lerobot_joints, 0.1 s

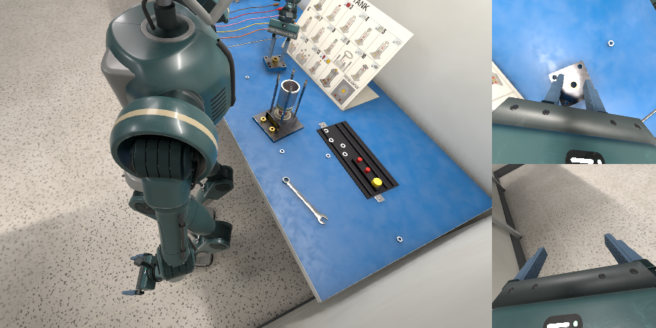R joints 1 24 -114 36 -79 43 -166, -183 -311 478, -82 -1 -57, -1 100 0, 110. L joints 70 93 -80 100 -61 87 -107, 318 425 952, -16 -47 -87, -94 35 -2, 38. Torso joints 406. Base. Camera 165 -491 1568, 6 55 -84, 100 2 9
{"right_j1.pos": 0.9, "right_j2.pos": 23.9, "right_j3.pos": -113.8, "right_j4.pos": 35.7, "right_j5.pos": -78.8, "right_j6.pos": 43.0, "right_j7.pos": -166.2, "right_grip.pos": 100, "left_j1.pos": 69.9, "left_j2.pos": 92.8, "left_j3.pos": -79.7, "left_j4.pos": 99.6, "left_j5.pos": -61.3, "left_j6.pos": 87.3, "left_j7.pos": -106.7, "left_grip.pos": 34, "t1.pos": 406.4, "forward.pos": 0.0, "left.pos": 0.0, "turn_left.pos": 0.0}

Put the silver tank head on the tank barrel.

{"right_j1.pos": 0.9, "right_j2.pos": 23.9, "right_j3.pos": -113.8, "right_j4.pos": 35.6, "right_j5.pos": -78.8, "right_j6.pos": 43.0, "right_j7.pos": -166.3, "right_grip.pos": 100, "left_j1.pos": 69.1, "left_j2.pos": 92.5, "left_j3.pos": -80.4, "left_j4.pos": 99.4, "left_j5.pos": -61.5, "left_j6.pos": 86.0, "left_j7.pos": -107.3, "left_grip.pos": 34, "t1.pos": 406.5, "forward.pos": 0.0, "left.pos": 0.0, "turn_left.pos": 0.0}
